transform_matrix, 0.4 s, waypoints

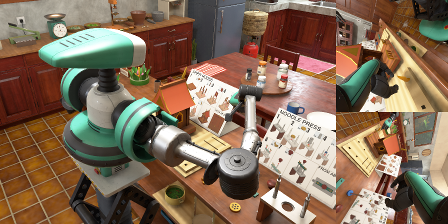R 456 -254 411, 61 -11 -78, 17 99 0, 20, tips 15 22 124, 15 71 126, 7 43 74, -10 40 66, -22 39 60. L 411 486 100, 49 -3 -87, 5 100 0, 13, tips 15 -27 124, 15 -66 125, 7 -43 74, -10 -40 66, -22 -39 60. Base. Camera -404 -794 986, 56 66 -51, 76 -65 0
right matrix: -0.771 0.171 0.613 0.456 0.135 0.985 -0.105 -0.254 -0.622 0.002 -0.783 0.411; gripper: 0.020; thumb: 0.015 0.022 0.124; index: 0.015 0.071 0.126; middle: 0.007 0.043 0.074; ring: -0.010 0.040 0.066; little: -0.022 0.039 0.060
left matrix: -0.870 0.051 0.491 0.411 0.044 0.999 -0.026 0.486 -0.492 -0.001 -0.871 0.100; gripper: 0.013; thumb: 0.015 -0.027 0.124; index: 0.015 -0.066 0.125; middle: 0.007 -0.043 0.074; ring: -0.010 -0.040 0.066; little: -0.022 -0.039 0.060
base: 0.000 0.000 0.000

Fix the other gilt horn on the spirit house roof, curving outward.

right thumb: 0.016 0.022 0.124; little: -0.021 0.039 0.059
left matrix: -0.869 0.047 0.493 0.410 0.041 0.999 -0.022 0.487 -0.494 0.001 -0.870 0.052; gripper: 0.014; middle: 0.006 -0.044 0.073; little: -0.021 -0.039 0.060
